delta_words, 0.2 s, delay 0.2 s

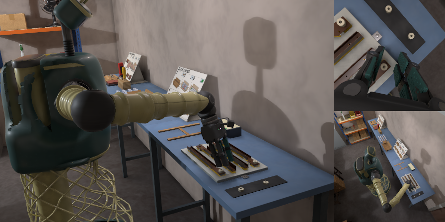R 179 538 1128, 29 93 -21, -61 1 -79, 33. Base. Camera 619, -2 28 96, 100 7 0

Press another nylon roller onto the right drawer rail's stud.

R right 39 up 16 near 74 ccw 10 B500500500
